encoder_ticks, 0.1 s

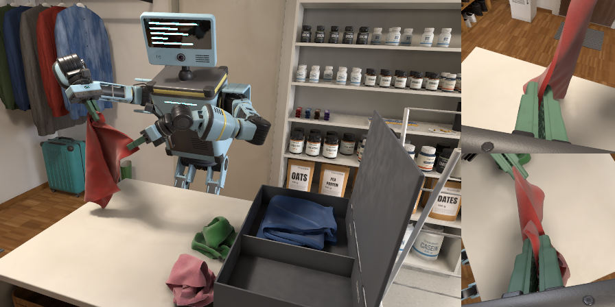R joints 123 31 -74 74 -69 84 -30, 592 -106 1198, 13 55 -82, 98 -21 1, 4. L joints 104 35 -70 88 -75 51 -36, 606 39 1113, 27 -81 -53, -96 -22 -15, 3. Torso joints 444. Base. Camera 1453 667 1467, -90 -28 -35, -31 95 4
3452,2399,1208,2887,1263,2999,1705,4,3230,2445,1253,3052,1194,2624,1637,3,444,0,0,2048

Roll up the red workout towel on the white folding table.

3438,2411,1213,2892,1258,2968,1715,1,3280,2428,1227,3028,1158,2670,1661,0,444,0,0,2048
